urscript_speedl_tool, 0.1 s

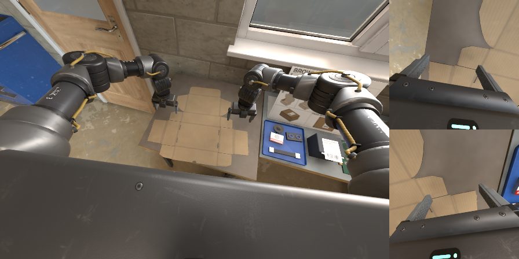R 253 657 413, 7 100 -1, 98 -7 -16, 110. L -167 658 479, -7 100 1, 98 7 -16, 110. Base. Camera 725, 0 89 47, 100 0 0

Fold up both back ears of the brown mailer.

speedl(in_tool([0.000, -0.008, 0.053, 0.00, 0.00, 0.00]), a=5) # right
rq_move(93) # right
speedl(in_tool([-0.005, 0.000, 0.054, 0.00, 0.00, 0.00]), a=5) # left
rq_move(93) # left
set_base([0.000, 0.000, 0.00])
